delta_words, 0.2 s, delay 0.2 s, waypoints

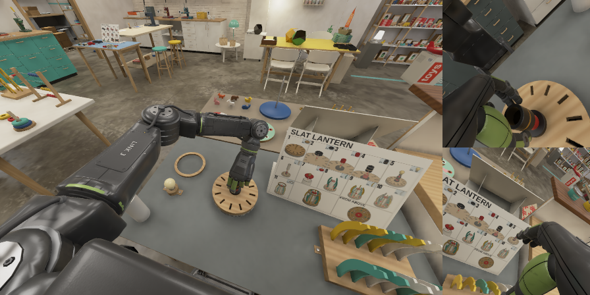R 421 221 133, 0 100 1, 53 -1 85, 96, tips 15 -12 123, 21 106 124, 4 106 125, -13 107 122, -28 104 102. L 56 510 307, 0 100 2, 45 -2 89, 44, tips 15 -18 124, 24 -76 126, 6 -76 125, -10 -41 64, -21 -39 59. Base. Head 17 46. Camera 1416, 0 72 70, 100 0 0

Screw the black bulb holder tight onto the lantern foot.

R left 1 up 1 tipaway 0 L right 2 up 1 ccw 50 tipright 1 open 1t500500500i500499500m500499500r500500502l500500500 B500500500 E499500
